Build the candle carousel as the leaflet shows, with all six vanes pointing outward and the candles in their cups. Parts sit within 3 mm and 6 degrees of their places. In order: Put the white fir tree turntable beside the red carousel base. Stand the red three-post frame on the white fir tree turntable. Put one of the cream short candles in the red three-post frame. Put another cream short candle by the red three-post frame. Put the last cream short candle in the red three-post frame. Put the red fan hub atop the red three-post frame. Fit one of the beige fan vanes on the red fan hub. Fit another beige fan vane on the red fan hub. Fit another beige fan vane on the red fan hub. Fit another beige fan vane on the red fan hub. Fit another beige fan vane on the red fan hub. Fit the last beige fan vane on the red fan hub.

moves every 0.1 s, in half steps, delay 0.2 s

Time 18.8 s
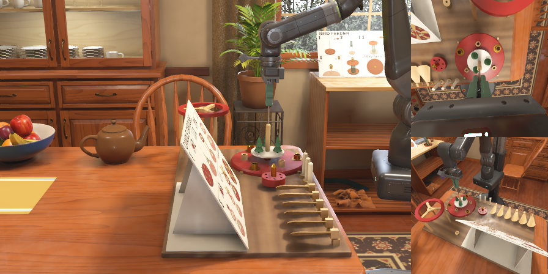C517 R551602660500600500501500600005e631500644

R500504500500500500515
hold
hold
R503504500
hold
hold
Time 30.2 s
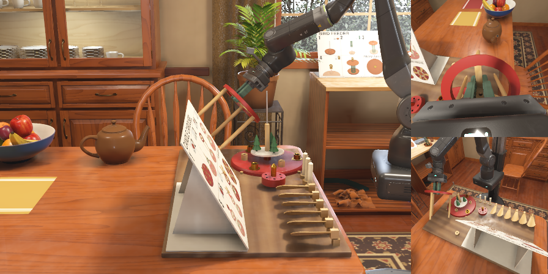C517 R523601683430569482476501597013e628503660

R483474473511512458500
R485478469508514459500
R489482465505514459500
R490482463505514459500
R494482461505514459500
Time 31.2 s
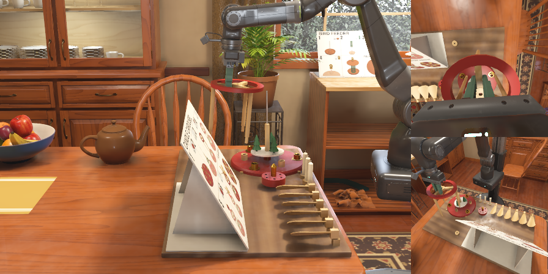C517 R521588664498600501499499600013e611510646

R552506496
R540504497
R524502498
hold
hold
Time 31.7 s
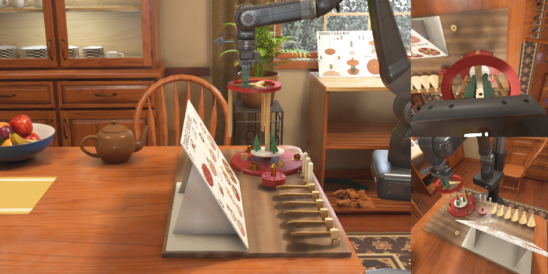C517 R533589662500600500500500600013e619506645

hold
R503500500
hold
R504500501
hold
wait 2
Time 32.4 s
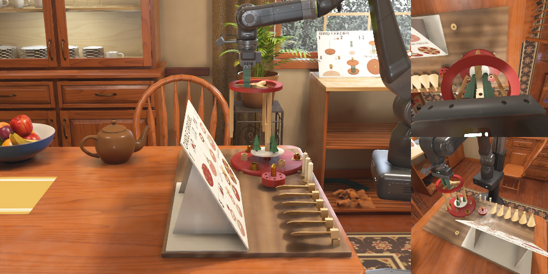C517 R533589662500600500500500600013e620505645

R517502507
R532504514501502498500
R542504511
R542506504
R529508501
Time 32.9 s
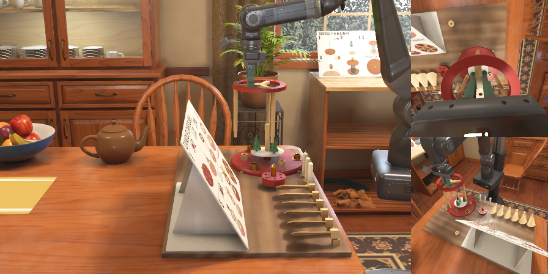C517 R537589664501600501501499600013e623504645

R514510501
R506514499
R504514498
R504516498
R504514498
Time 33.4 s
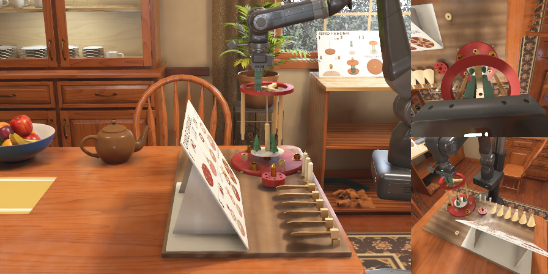C517 R542592664501600501501499600013e627502645

R501508498
hold
hold
hold
R506508495
R507514490
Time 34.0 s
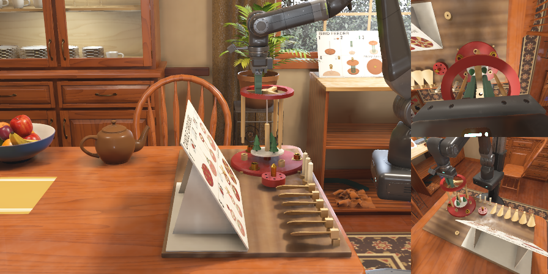C517 R542594664501600501501499600013e626502645

R507518488
R507520488
R505520489
R505520494
R504520498
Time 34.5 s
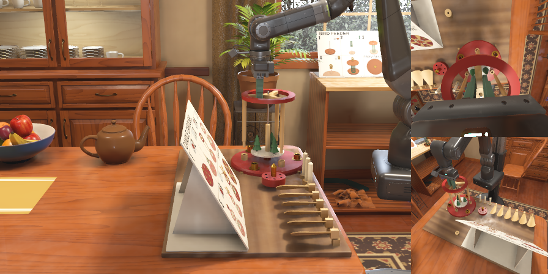C517 R543598661501600501501499600013e626502645

R503520500
R503520500
R501520498
R500520500
R502520501
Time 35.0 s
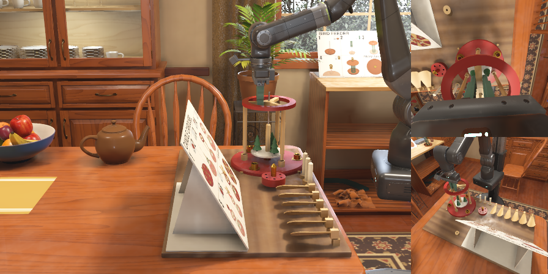C517 R544603661501600501501499600013e624503644

R503516500
R503514500
hold
hold
hold
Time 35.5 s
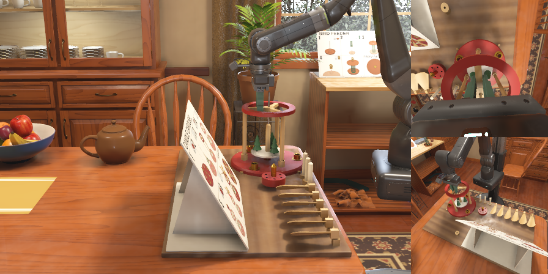C517 R544608660501600501501499600013e622504644

R502504501500500500517
hold
hold
hold
hold
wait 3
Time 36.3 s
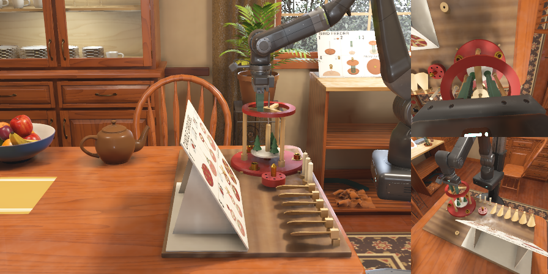C517 R544608661501600501501499600030e622504644

R503484500
R503464500
R503440500
R505426496
R523432479500500507500
R543450462500500517500
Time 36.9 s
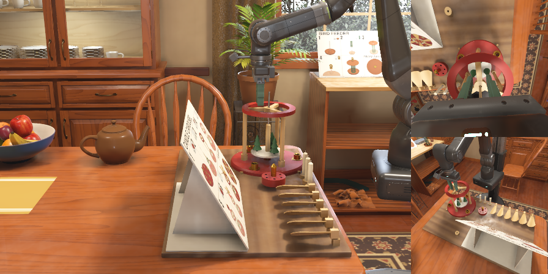C517 R544596660501600501501499600030e628502644

R562476446499500524500
R572500436500500527500
R573512432500500527500
R569520434499500529500
R559534439499500529500
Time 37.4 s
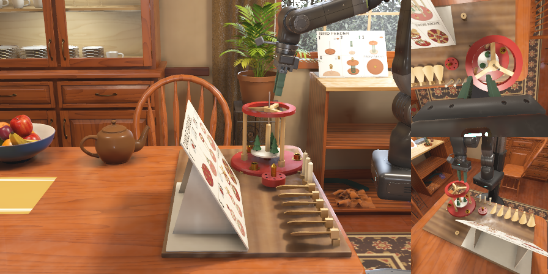C517 R558590647481598501501499600030e650496642

R550548445500498527500
R540556450499500524500
R532558456499500522500
R522548467500500517500
R515534476499500512500
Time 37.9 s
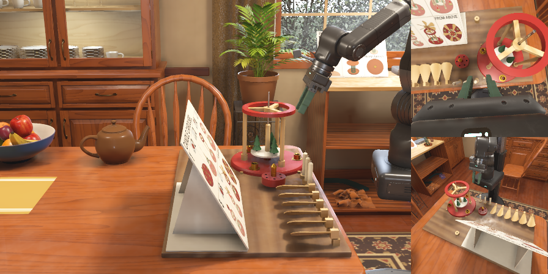C517 R572601631457590501501499600030e669495645

R509520487498498506500
hold
hold
R499502502
hold
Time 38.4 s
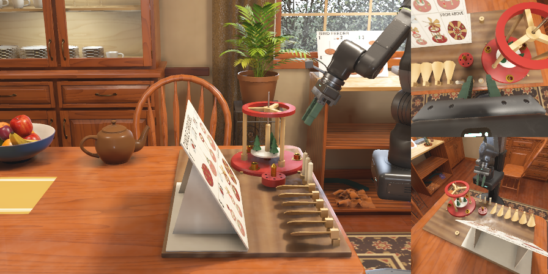C517 R575607626450587500500500600030e668494645

R500512500e505510504
R500526500e505524504
R500542500e503536502
R500552500e498542499
R499556502e495542496
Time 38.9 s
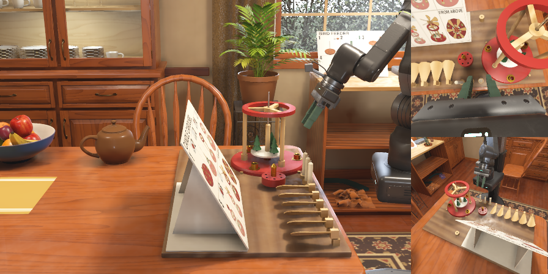C517 R575612626450587500500500600030e668499645

R499548502e502540501
R500544500e505540504
R503542500e508540503
R500540500e508540503
R500534500e512540507
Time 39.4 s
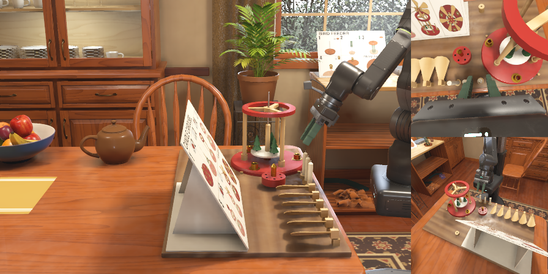C517 R575624627450587500500500600030e666509644

R500522500e517532510
hold
hold
hold
hold
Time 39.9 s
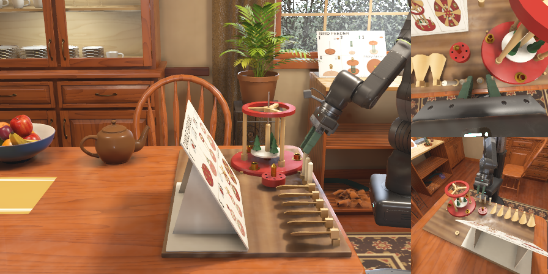C517 R575629626450587500500500600030e668517645

hold
R500518500
R499532502499502502500
R499538502
R500534500
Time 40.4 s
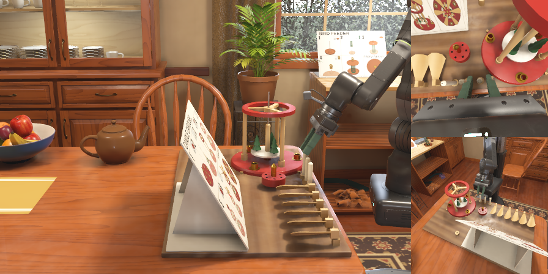C517 R575633627450587501501500600030e665517643

R500522500
R500510500
hold
R500504500500500500470
hold
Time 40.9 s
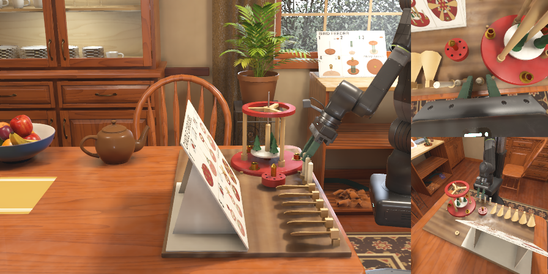C517 R575637627450586500501500600030e660517641

hold
hold
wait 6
R500506500
hold
R499506502
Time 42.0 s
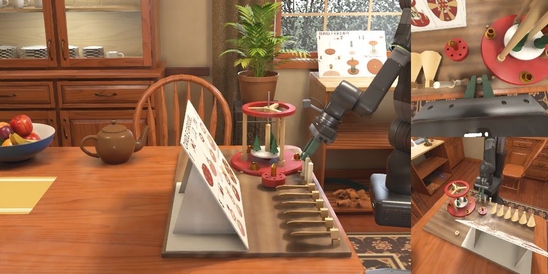C517 R575637627450586500501500600013e660517641

hold
hold
R499492502
R500476507
R506466532501500496500
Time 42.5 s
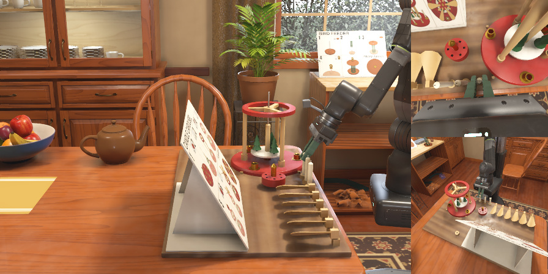C517 R575636627450586500501500600013e661517642

R514464562503500492500
R518474583500500490500
R518484597501500488500
R515494605502496487500
R510500604502490487500
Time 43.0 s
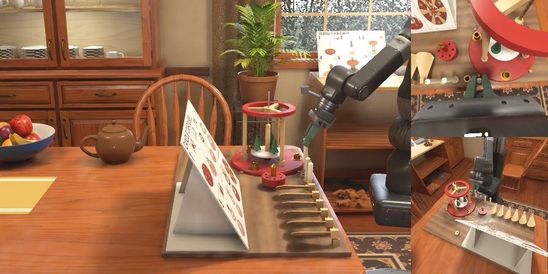C517 R578628641455589499501501600013e673517646

R502504591502476491500
R493504577502462494500
R486504569502452497500
R480504565502442501500
R473502560500436503500
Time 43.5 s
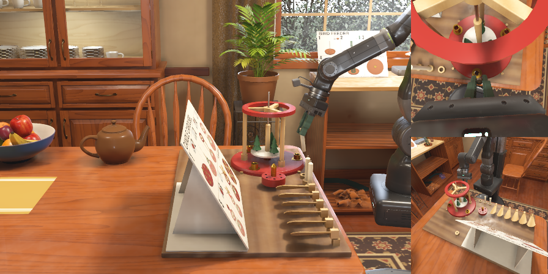C517 R578628667464593489472500596013e666517644

R464502556498430503500
R454502553496426505500
R446502547495426506500
R443502537494426505500
R437500528494426505500
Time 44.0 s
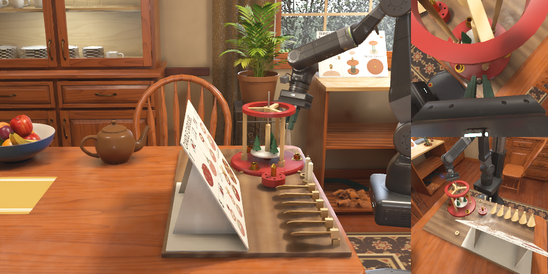C517 R569628682474591468423500564013e647519654

R434500519492426504500
R433498503493426502500
R435494490494426501500
R438490477497426500500
R443490470497430500500
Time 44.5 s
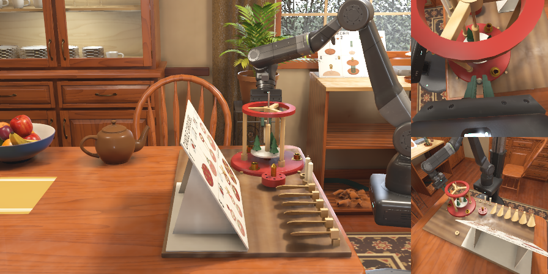C517 R549627686505588452400500490013e615533668

R459500475497448500500
R476514485497470500500
R492512494500488500500
hold
R501500498
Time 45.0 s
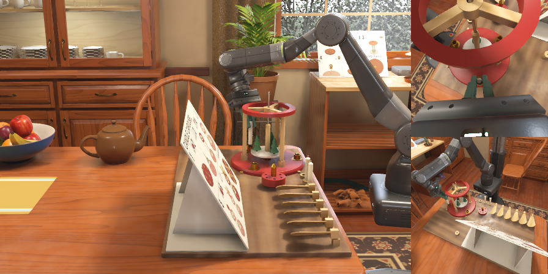C517 R539627682525586456413500451013e602542666

R501502498499500502500
R501502498
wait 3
R503500500
R503498500
hold
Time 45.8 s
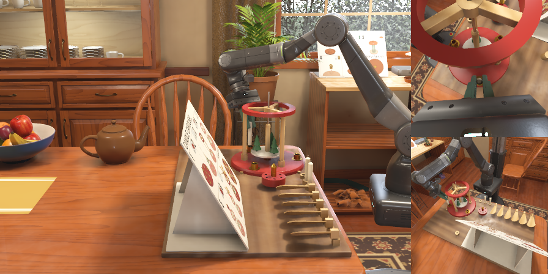C517 R539627681524587456413499451013e601542666

R501500498
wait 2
R504504498501500498500
R507506498500500497500
R505506496
R502506497
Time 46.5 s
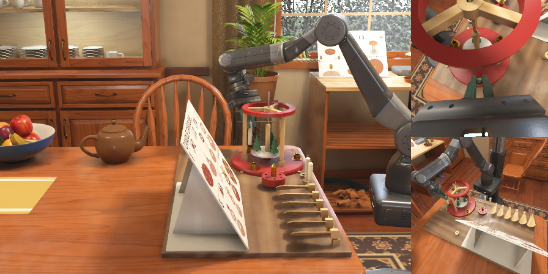C517 R539627681525587457413500451013e601542666

R501508498
R502512501
R503516500
R501518498
R501518498
